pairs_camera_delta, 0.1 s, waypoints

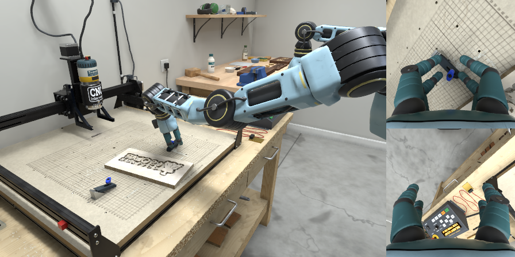R 404 -145 1003, 1 92 40, -98 9 -18, 112, tips 19 -66 131, 19 66 131, -19 66 131, -19 -66 131. L -71 42 991, 24 67 71, 22 67 -71, 31, tips 19 24 131, 19 -24 131, -19 -23 131, -19 23 131. Camera 481, 0 -92 -40

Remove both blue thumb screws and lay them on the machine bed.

R: position x=+0 y=+0 z=+0 rotation rx=+0.1 ry=+0.0 rz=+0.1 | L: position x=+0 y=-1 z=+0 rotation rx=-0.2 ry=-0.3 rz=-0.4 grip=-2 thumb thumb_x=+0 thumb_y=-1 thumb_z=+0 index index_x=+0 index_y=+2 index_z=+0 middle middle_x=+0 middle_y=+2 middle_z=+0 ring ring_x=+0 ring_y=-3 ring_z=+0
